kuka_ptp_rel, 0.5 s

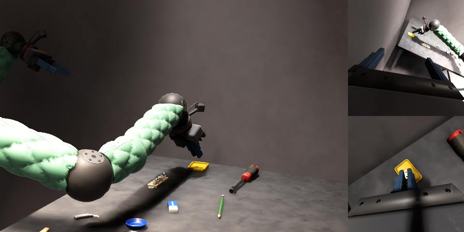R joints 64 38 -58 84 -128 65 25, 1024 -247 53, 61 16 -78, 25 -97 0, 9. L joints 35 30 -4 123 -111 83 3, 750 215 270, 57 -70 -42, -71 -68 17, 110. Torso joints 627. Camera -70 -1693 517, 56 81 -19, 83 -56 4

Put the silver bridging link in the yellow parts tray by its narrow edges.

R: PTP_REL {A1 -0.08, A2 -0.54, A3 -0.11, A4 -0.85, A5 -0.68, A6 -0.73, A7 0.17}
R: GRIP(0.0)
L: PTP_REL {A1 0.05, A2 -0.03, A3 -0.06, A4 -0.06, A5 -0.01, A6 -0.01, A7 -0.02}
